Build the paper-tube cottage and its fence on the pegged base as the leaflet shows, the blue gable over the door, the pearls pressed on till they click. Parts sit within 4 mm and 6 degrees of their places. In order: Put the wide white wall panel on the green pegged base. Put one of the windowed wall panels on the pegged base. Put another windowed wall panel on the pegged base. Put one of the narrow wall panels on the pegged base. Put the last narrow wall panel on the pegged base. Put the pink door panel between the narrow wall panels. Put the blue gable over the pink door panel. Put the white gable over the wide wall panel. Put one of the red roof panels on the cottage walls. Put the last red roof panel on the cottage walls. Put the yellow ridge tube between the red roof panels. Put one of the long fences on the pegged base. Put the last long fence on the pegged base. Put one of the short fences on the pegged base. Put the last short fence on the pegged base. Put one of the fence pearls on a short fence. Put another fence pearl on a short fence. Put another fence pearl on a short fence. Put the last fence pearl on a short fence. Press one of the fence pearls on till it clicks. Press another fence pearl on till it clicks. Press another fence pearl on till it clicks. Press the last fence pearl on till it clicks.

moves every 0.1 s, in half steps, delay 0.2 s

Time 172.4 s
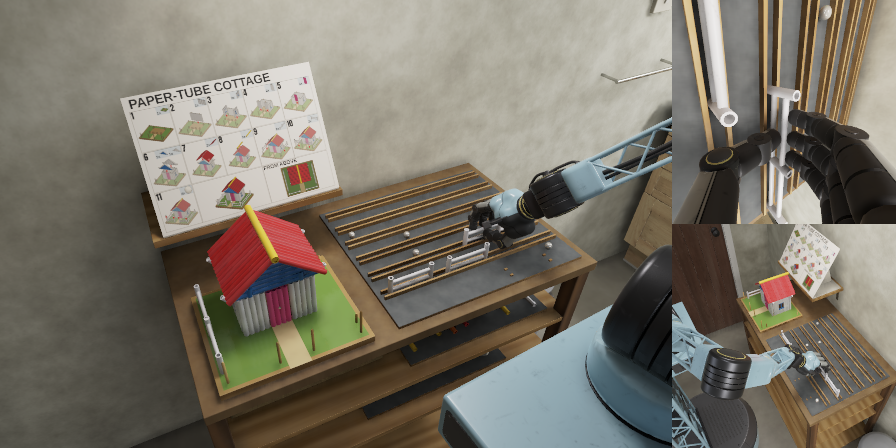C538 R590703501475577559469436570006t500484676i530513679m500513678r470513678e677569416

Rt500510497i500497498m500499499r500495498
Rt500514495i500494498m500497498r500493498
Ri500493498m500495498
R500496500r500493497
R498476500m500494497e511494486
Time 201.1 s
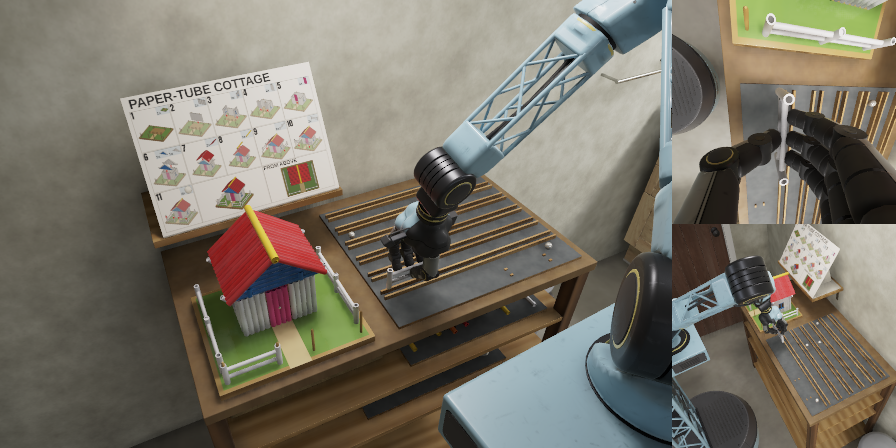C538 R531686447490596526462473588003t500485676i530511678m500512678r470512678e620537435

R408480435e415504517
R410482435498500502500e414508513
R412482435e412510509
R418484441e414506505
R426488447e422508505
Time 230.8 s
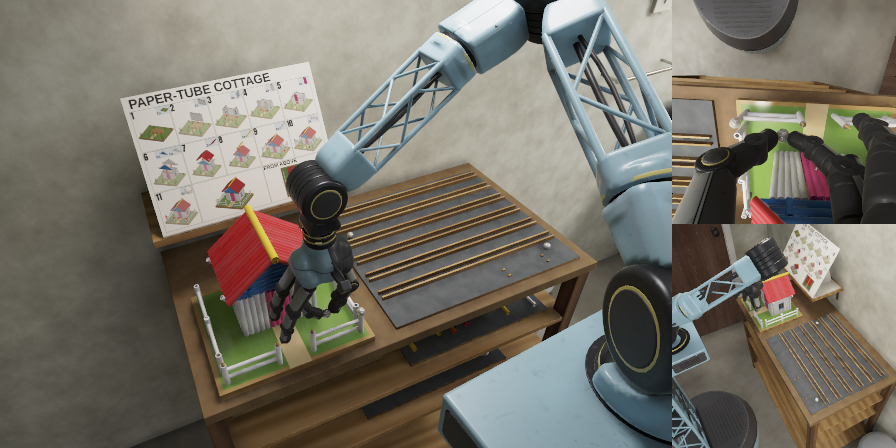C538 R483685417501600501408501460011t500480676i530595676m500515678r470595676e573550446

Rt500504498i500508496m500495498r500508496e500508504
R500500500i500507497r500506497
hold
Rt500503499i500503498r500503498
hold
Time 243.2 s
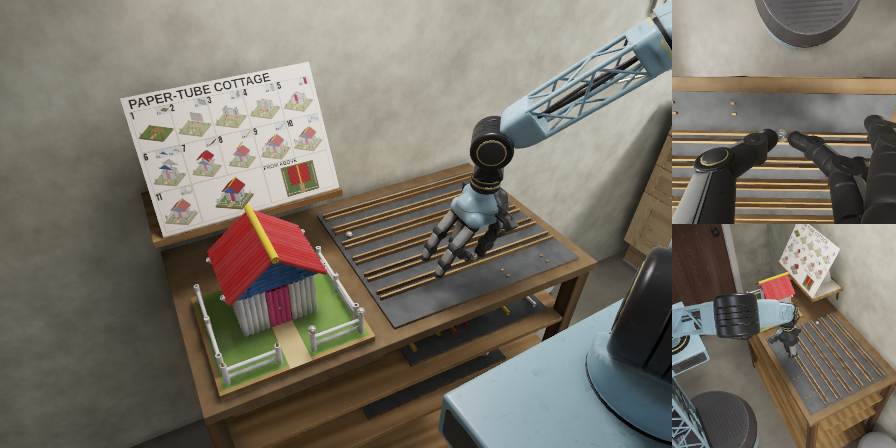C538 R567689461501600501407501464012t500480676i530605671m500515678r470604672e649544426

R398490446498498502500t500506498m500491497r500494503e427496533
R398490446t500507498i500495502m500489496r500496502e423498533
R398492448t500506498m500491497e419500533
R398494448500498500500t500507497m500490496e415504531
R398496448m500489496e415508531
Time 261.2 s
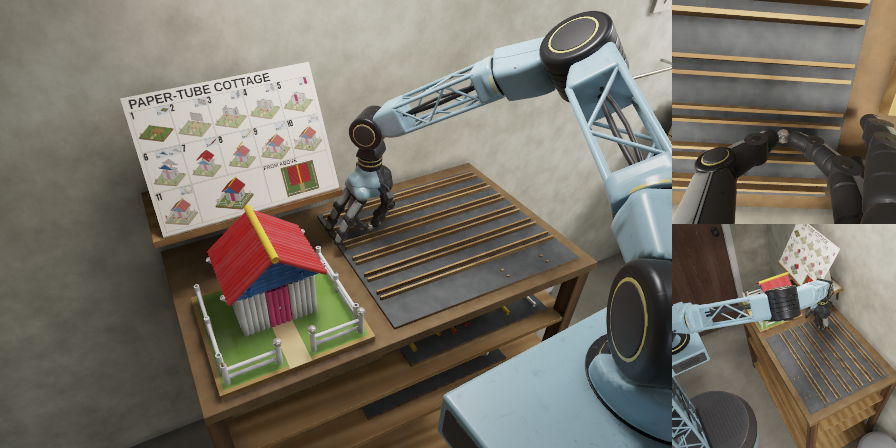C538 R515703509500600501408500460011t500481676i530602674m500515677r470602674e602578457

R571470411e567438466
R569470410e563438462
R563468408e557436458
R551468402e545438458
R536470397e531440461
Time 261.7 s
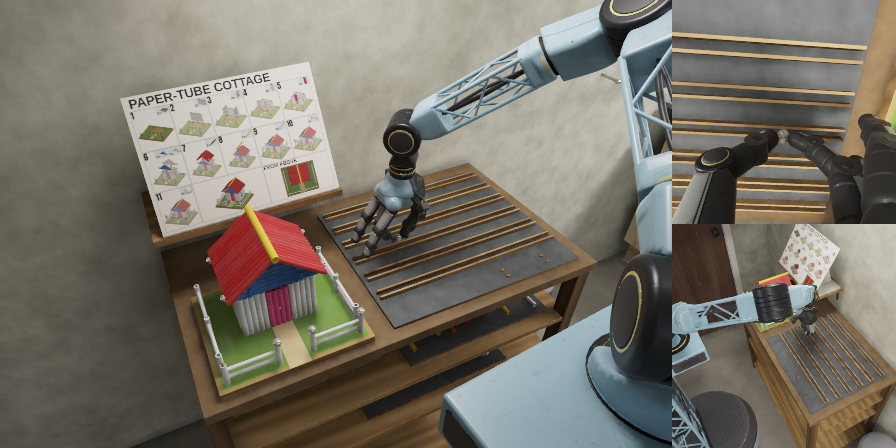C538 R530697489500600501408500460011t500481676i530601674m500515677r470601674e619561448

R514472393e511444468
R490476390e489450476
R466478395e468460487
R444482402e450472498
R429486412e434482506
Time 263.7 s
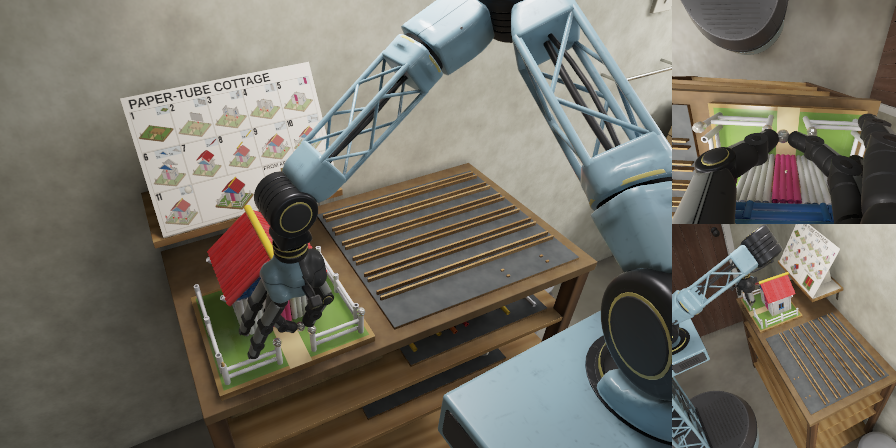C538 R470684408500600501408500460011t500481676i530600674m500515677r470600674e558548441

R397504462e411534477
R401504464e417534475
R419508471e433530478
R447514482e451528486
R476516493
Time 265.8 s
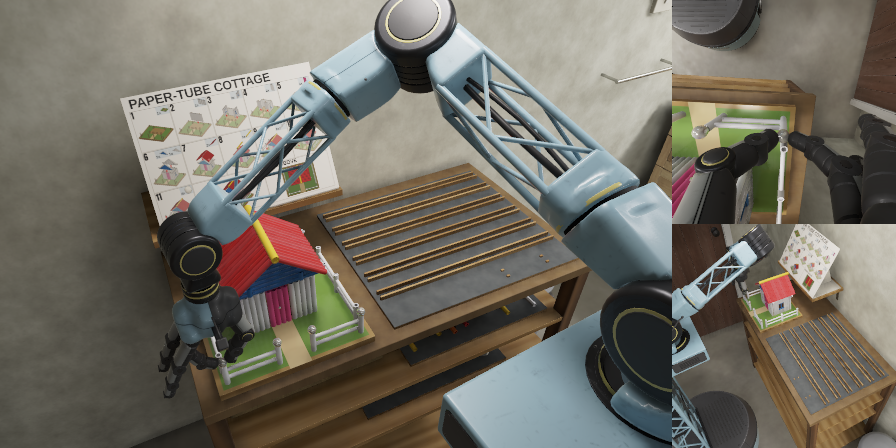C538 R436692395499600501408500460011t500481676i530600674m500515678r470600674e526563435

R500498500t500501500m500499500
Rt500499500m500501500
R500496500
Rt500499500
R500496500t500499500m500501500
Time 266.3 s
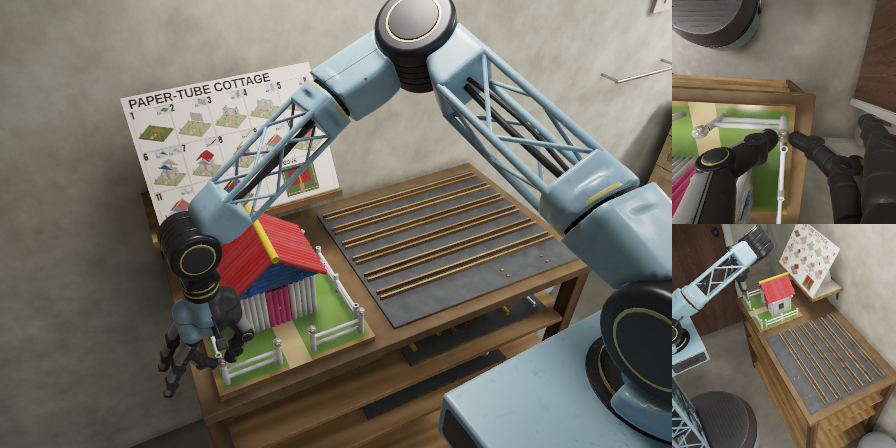C538 R436692395499600501408500460012t500481676i530600674m500516678r470600674e527562435

Rt500496500m500504500
R500494500t500493500i500510494m500508500r500510494
R502478500t500494500i500514491r500514491e510492502
R502462500498500502500i500514491m500505500r500514491e522482505
R504466502496500508500i500512491r500512491e530484511
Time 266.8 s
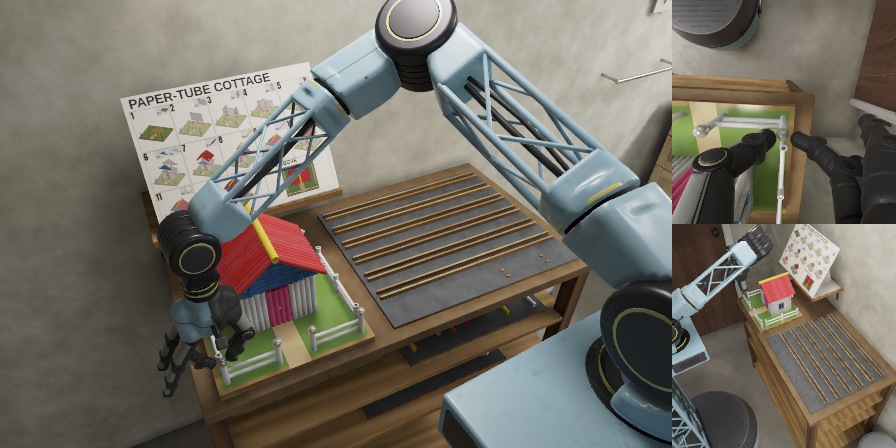C538 R436691395499600501408500460020t500477676i530602674m500520678r470602674e527562434

R506482504494500510500i500510492r500510492
R504494504496500508500i500505495m500501500r500505495
Ri500505496r500505496
R500500498i500505496r500505496
Ri500504497r500504497
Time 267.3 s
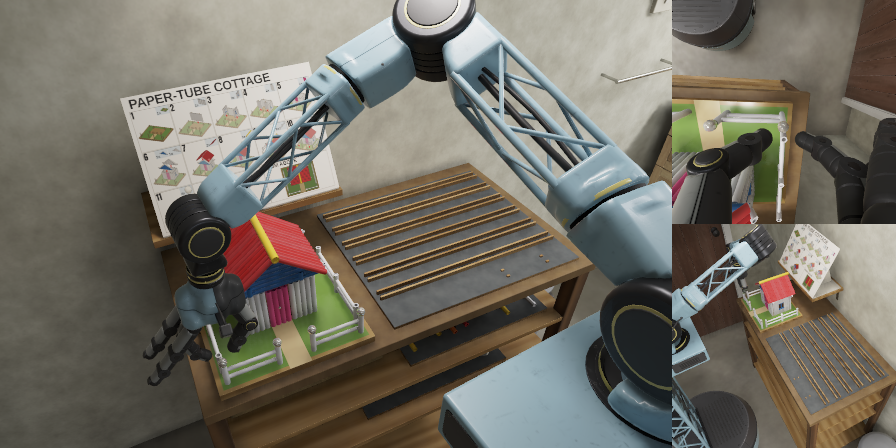C538 R437685396494600498408494460029t500473676i530618663m500525678r470618663e533559437

Ri500505496r500505496
hold
Rt500519498m500488499
hold
Rm500488499
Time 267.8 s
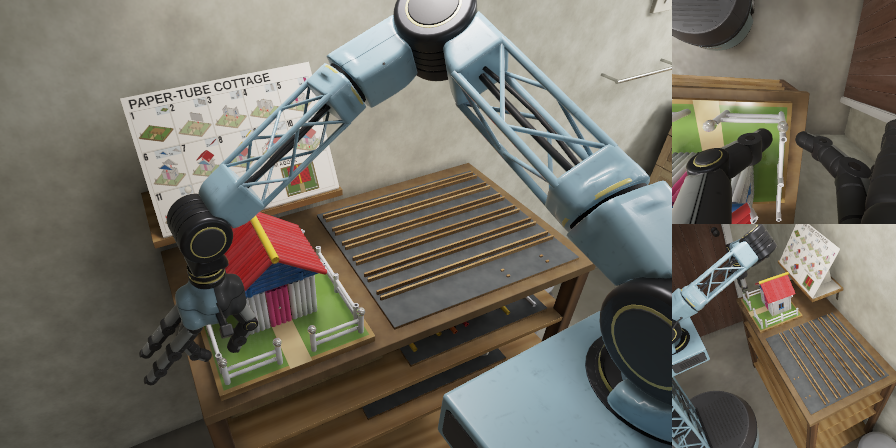C538 R437685396493600498409493460029t500473676i530623658m500525678r470623658e533559437

Rm500488498
hold
Rm500494498
hold
hold
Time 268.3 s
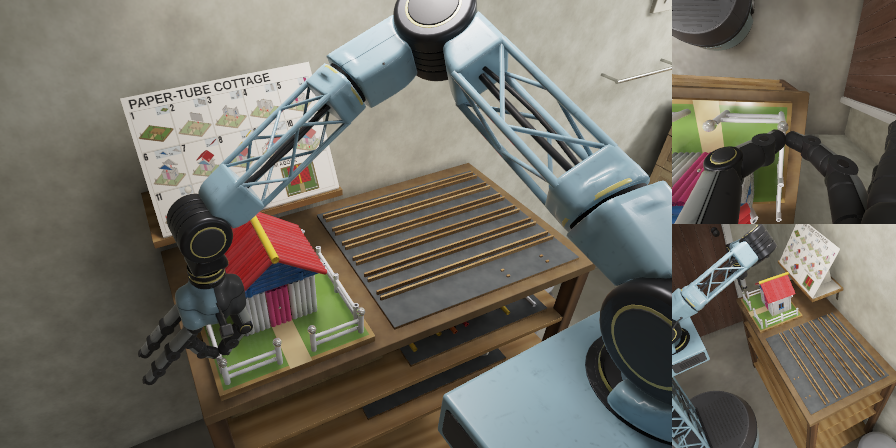C538 R437685396493600498409493460000t500490674i530625657m500510677r470625657e533559437

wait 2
R500514500498500500500
R502526502
R502530502
R502520500
R500514498
R502514500m500495498
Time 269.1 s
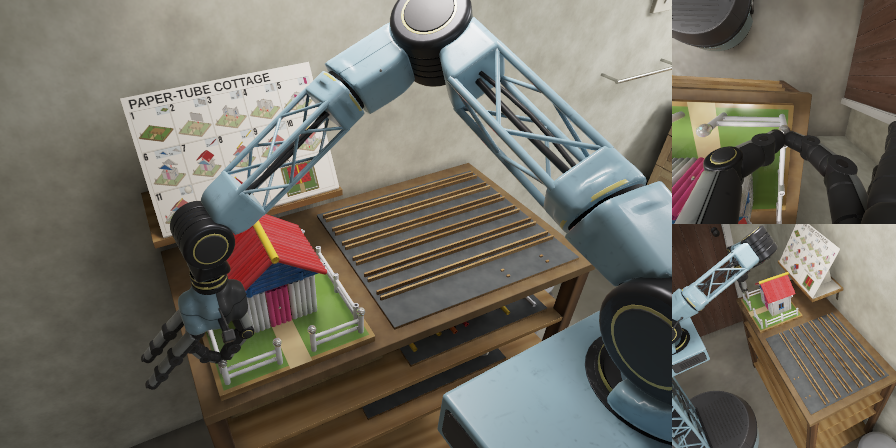C538 R437689396493600497409493460000t500490675i530625657m500510677r470625657e532561437

R502518500t500502499m500491497
R502522500t500503499m500487495
Rt500504499m500485494
R502518502t500504499
R502502502m500484493e504508506
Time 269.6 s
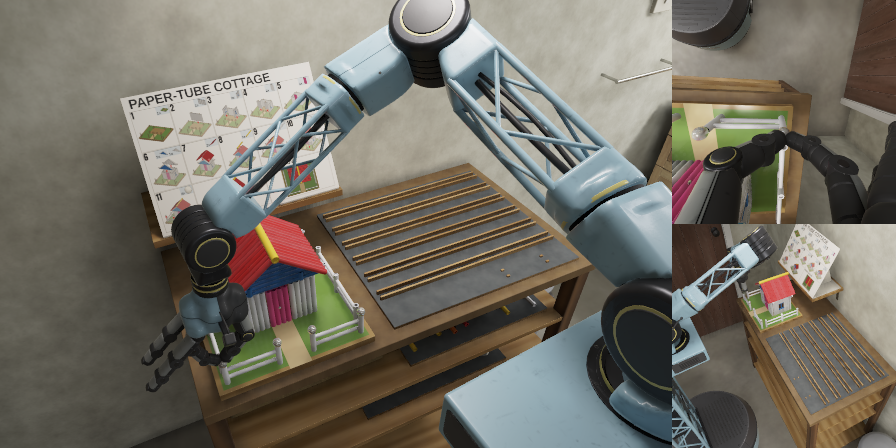C538 R436691396493600497409492460000t500491674i530625657m500511677r470625657e531562437

R502486502t500505500
R502474502t500501500m500494498
R502466500m500492496
R500476498m500495498
Rm500496498
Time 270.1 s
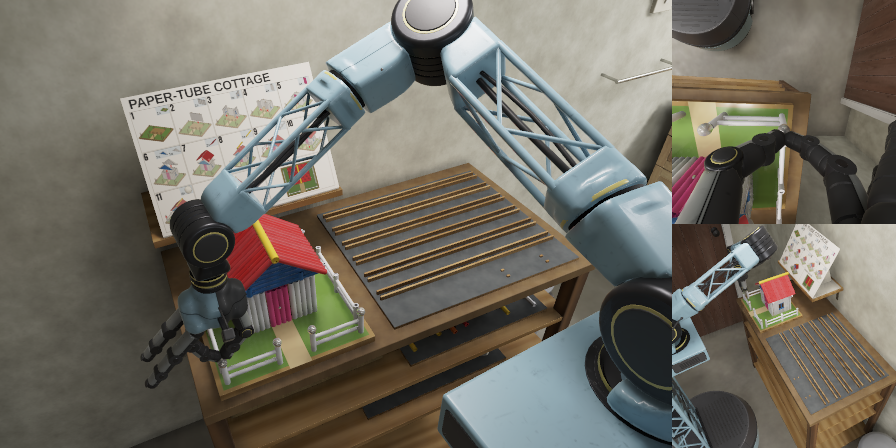C538 R437688396493600498409493460000t500490675i530625657m500509677r470625657e533561438

R500500500m500497499
hold
R504500502
R524498511
R549498522e545488516
R571498533e565482524
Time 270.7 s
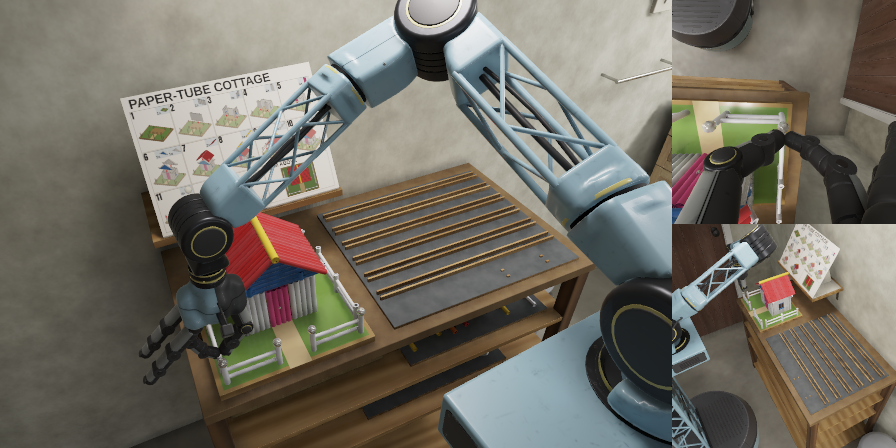C538 R437686396493600497409493460000t500490675i530625657m500510677r470625657e534559437

R581498537e575478523
R583498537e577474519
R577500533e569480516
R555510524500500500500e546492512
R532522513
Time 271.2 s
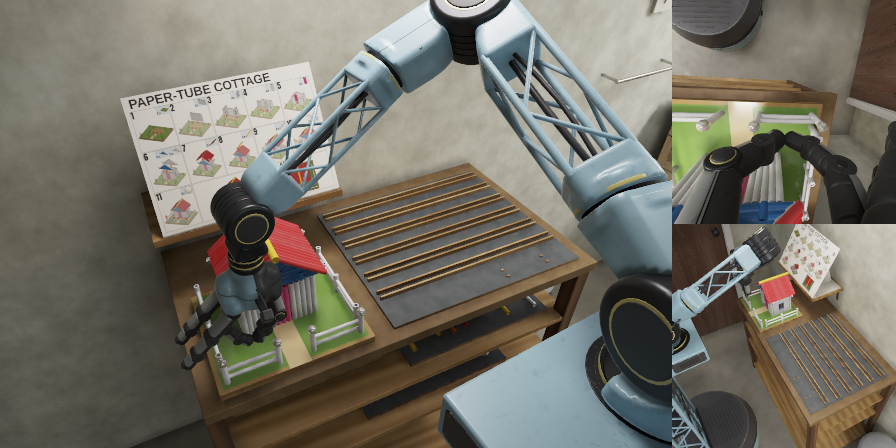C538 R454685403493600498409493460000t500490675i530625657m500510677r470625657e549554442

R512528504
R504522502
R502518500
R500516500
R500518500t500502499m500493497
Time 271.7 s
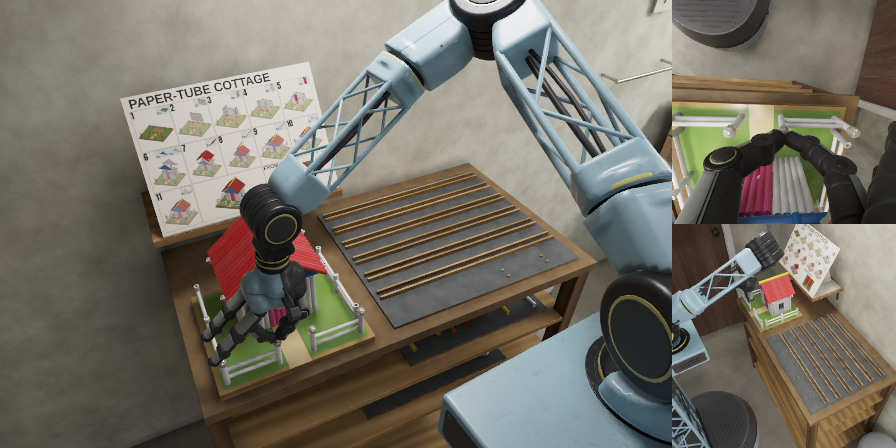C538 R462690407493600497409492460000t500490675i530625657m500510677r470625657e555554444

R500522500t500503499m500489495
Rt500503499m500485493
R502516500t500504500m500484493
R502502500
R500486500e506496500
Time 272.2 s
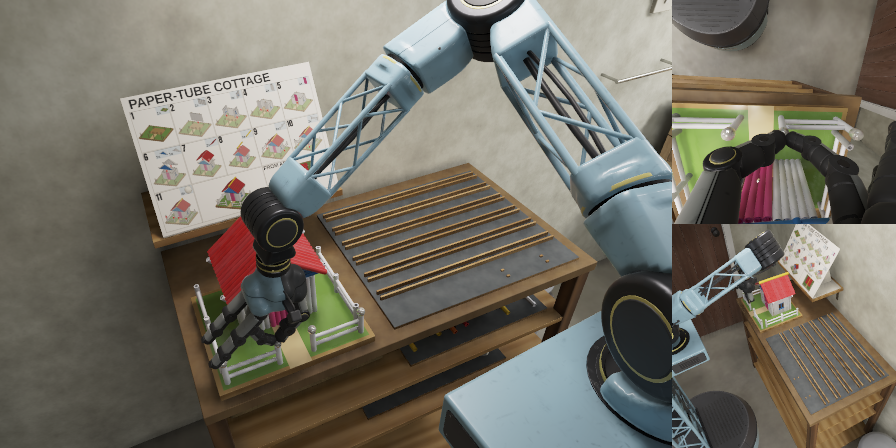C538 R462691407492600498409492460000t500491673i530625657m500511676r470625657e554555444

R500474500
R502468500t500501499m500497499
R500478500
R498490500
hold
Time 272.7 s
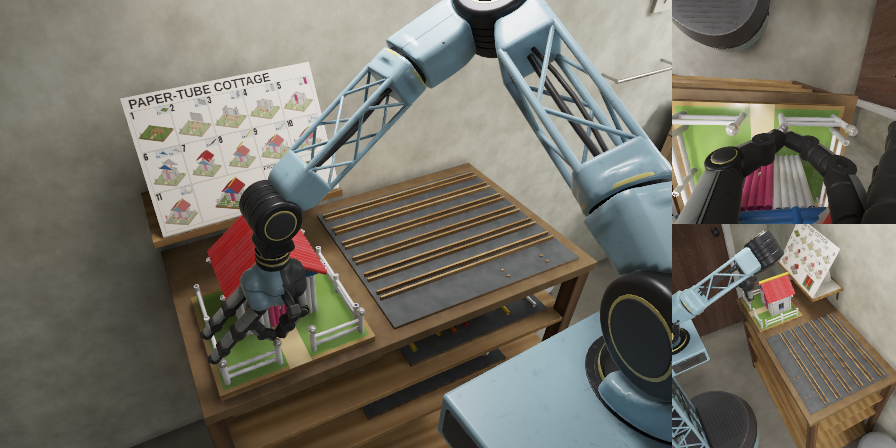C538 R462687407493600498409493460000t500490675i530625657m500509676r470625657e556552443

hold
R524500511
R551500524e548490508
R573498533e568486510
R575498533e572486509
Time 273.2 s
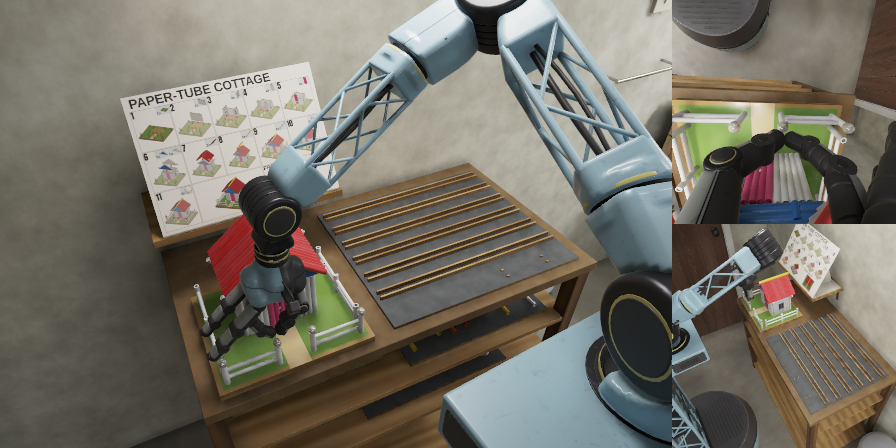C538 R463686407493600498409493460000t500490675i530625657m500509676r470625657e557551443

R557510526
R535520515
R514526505500500498500
R504522502
R500520500
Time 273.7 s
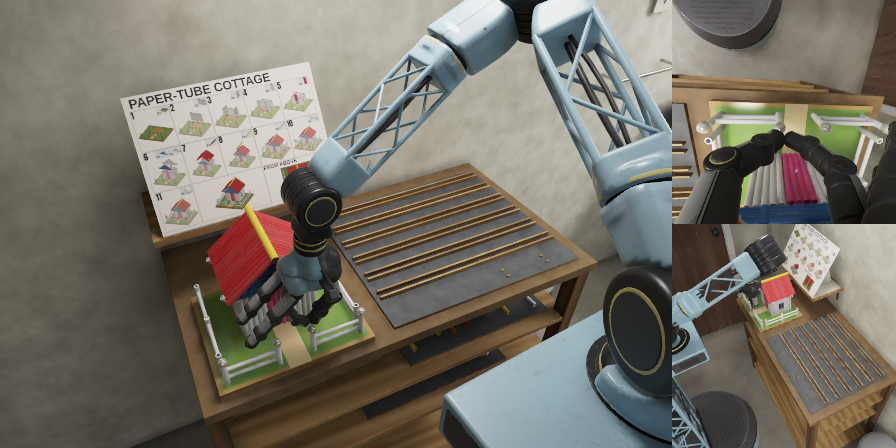C538 R478687414493600497409492460000t500489675i530625657m500509676r470625657e571549445

R500516500
R502518500t500502499m500495498
R500522500t500503499m500491497
Rt500504499m500486495
R500516500t500504500
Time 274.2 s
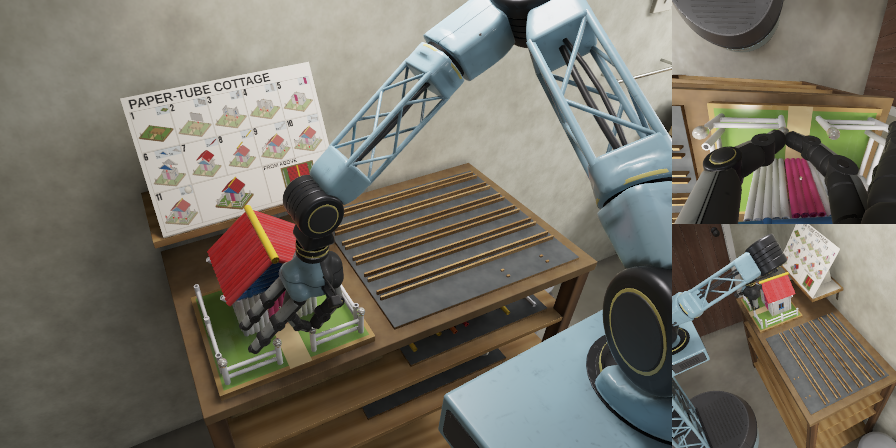C538 R479691414493600498409493460000t500490674i530625657m500511677r470625657e569551446

R502502500t500505500e504506504
R502486502
R500474500
R500468500t500501499m500496498
R500478500
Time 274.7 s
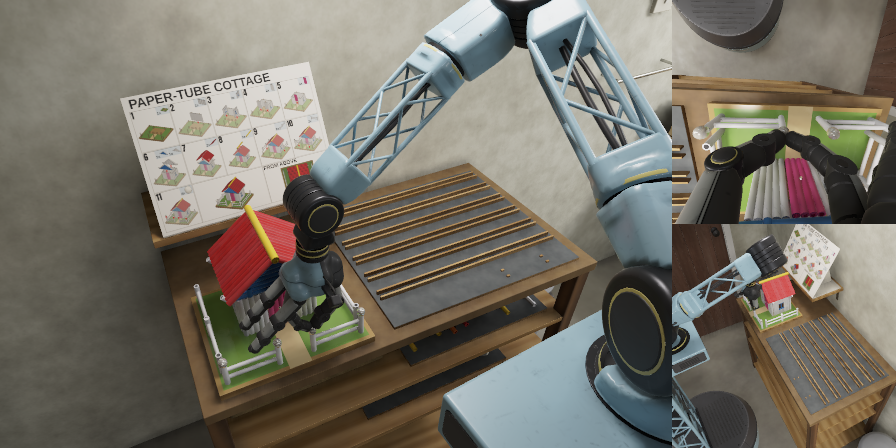C538 R479691414493600498409493460000t500491675i530625657m500510677r470625657e570551446

hold
R500498500
hold
R504500500
R522500511
R547498522e548494502
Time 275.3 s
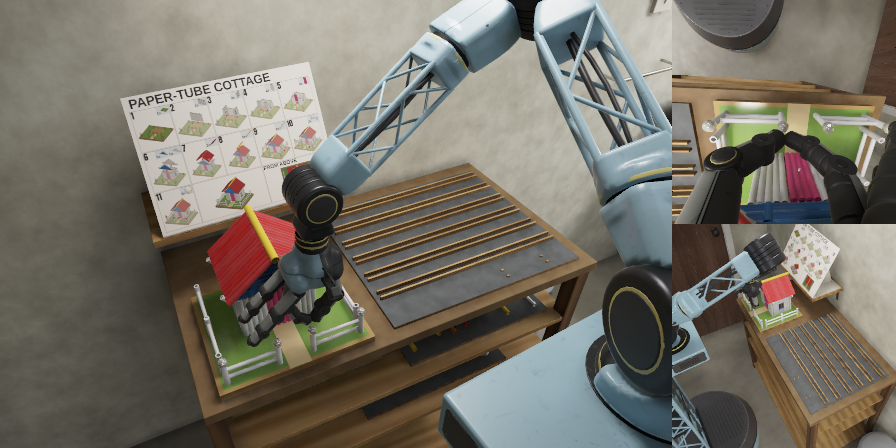C538 R479686414493600498409493460000t500490675i530625657m500510677r470625657e572547444

R571496531e574490501
R585498535e584488499
R585498535e584484495
R577502533e574488493
R555512524
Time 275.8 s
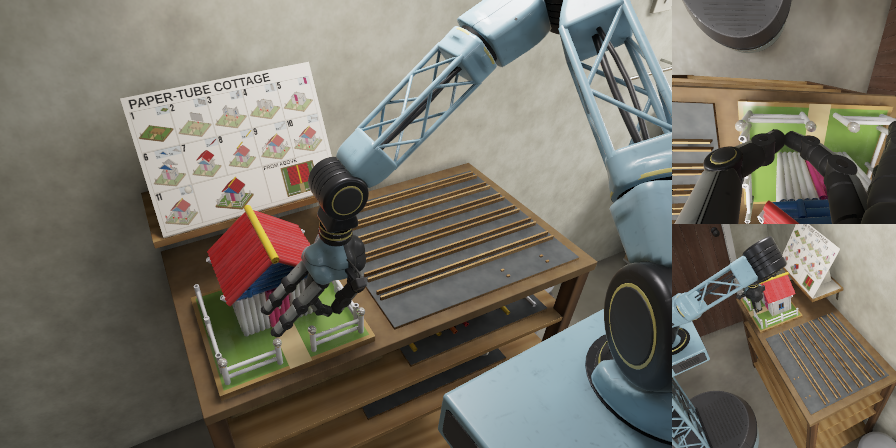C538 R489685419493600498409493460000t500490675i530625657m500510677r470625657e585545444

R531522515
R512526506
R504524502
R500518500
R500516500
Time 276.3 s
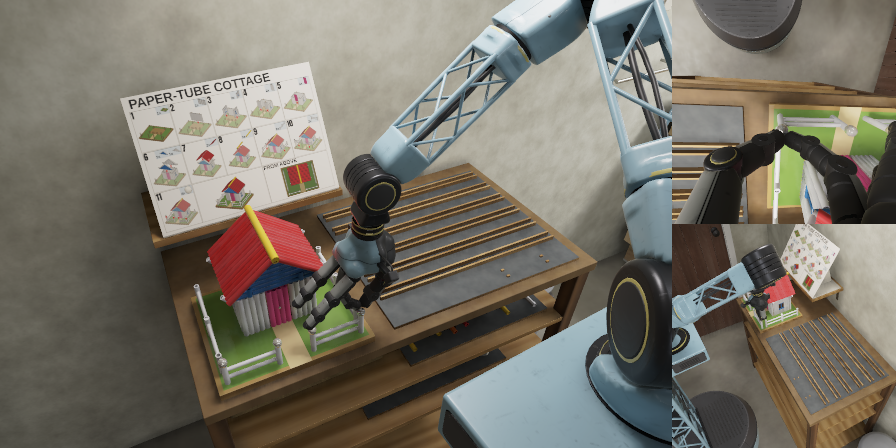C538 R504688425493600497409493460000t500490675i530625657m500510677r470625657e595545444

R500518500t500502499
R502520500t500503499m500492497
R500518500t500503499m500487496
R500516500t500504499m500486495
R500502500e504506504
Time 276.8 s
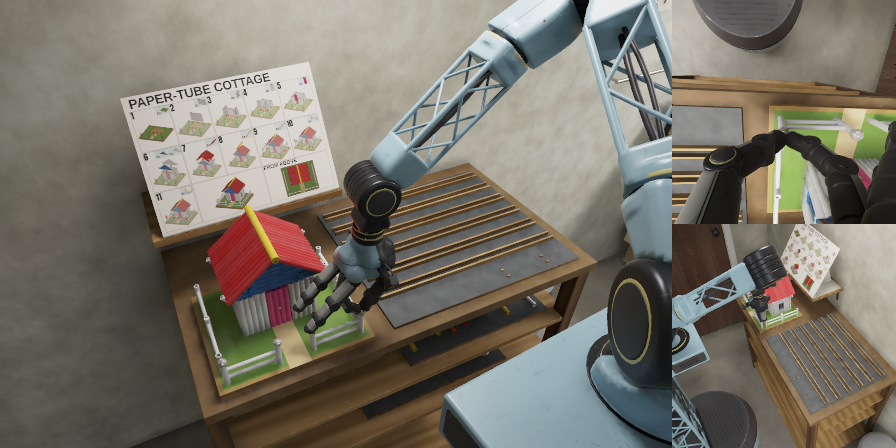C538 R504691425493600498409493460000t500491674i530625657m500511676r470625657e594546445

R502486500t500505500m500486495
R502474500t500506499m500485494
R502468500t500501500m500497499
R498478500t500501499
hold
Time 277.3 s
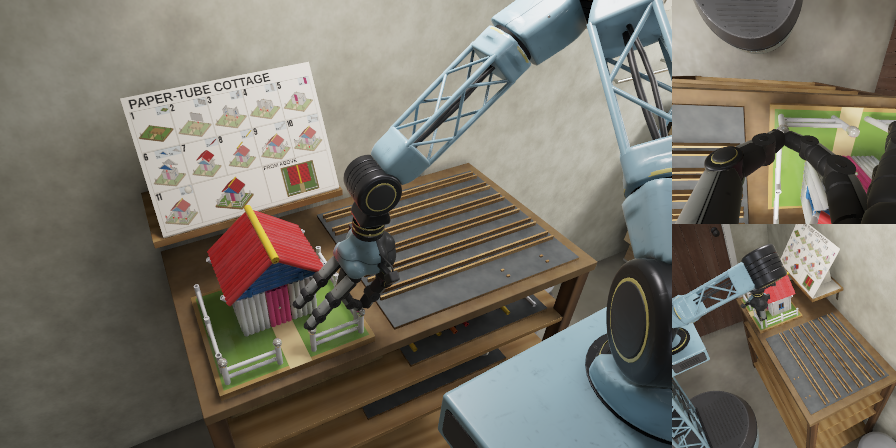C538 R504688425494600498409493460000t500490675i530625657m500508677r470625657e595545444

R500500500
hold
Rt500502499m500497498
hold
R500488496t500494501m500505501
R500466490t500490501m500508501e512482488
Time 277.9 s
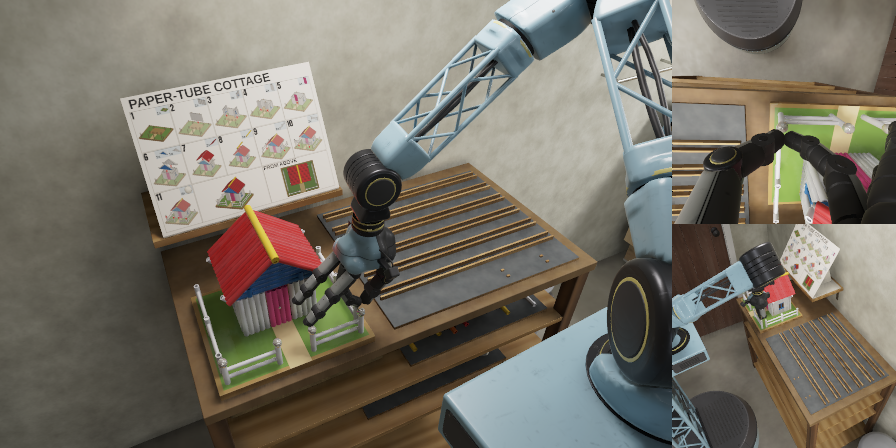C538 R504686425494600498409493460000t500489675i530625657m500509677r470625657e596543443

R497446474t500487501m500511501e513466478
R496434452t500487501m500512501e507454468
R494428436t500487500m500512500e501444460
R494426430t500488500m500512500e501442458
R494434438t500488500m500512500e501452462
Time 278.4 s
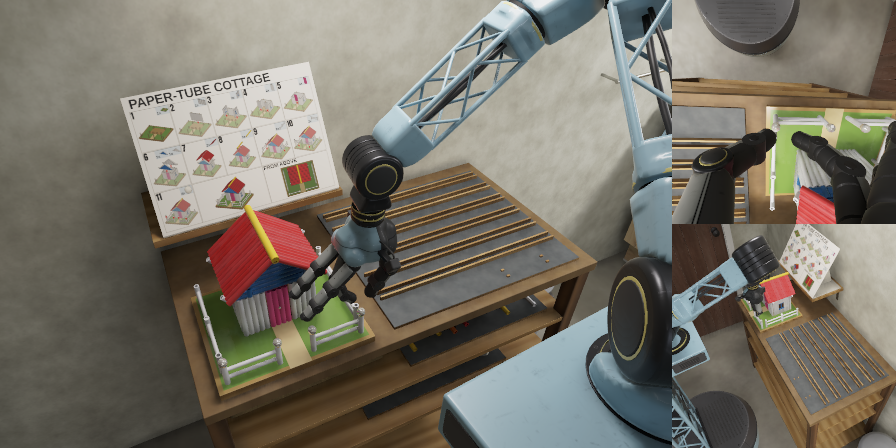C538 R503675419493600498409493460022t500476676i530625657m500522678r470625657e598536439

R496450452t500488500m500512500e501466472
R497470470t500487500m500512500e501482484
R500486488t500487500m500512500
Rt500487500m500512500
Rt500487500m500512500
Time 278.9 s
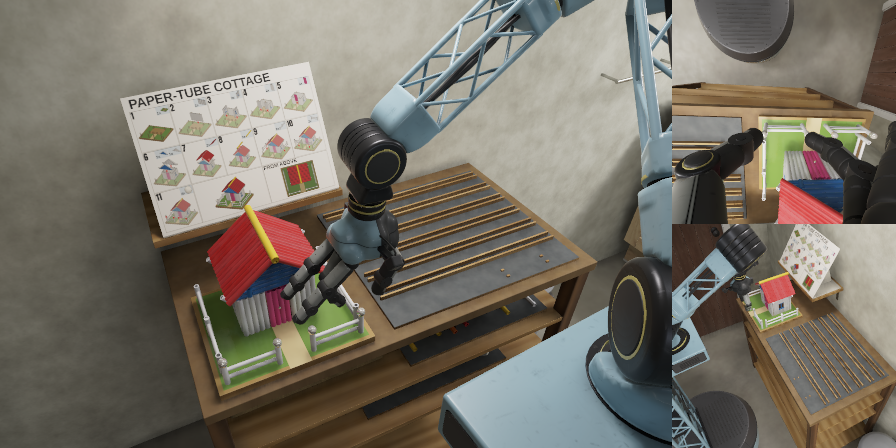C538 R502662406494600498409493460057t500459676i530625657m500539678r470625657e598525430

Rt500488500m500512500
Rt500488500m500512500
Rt500488500m500512500
Rt500487500m500512500
Rt500487500m500512500
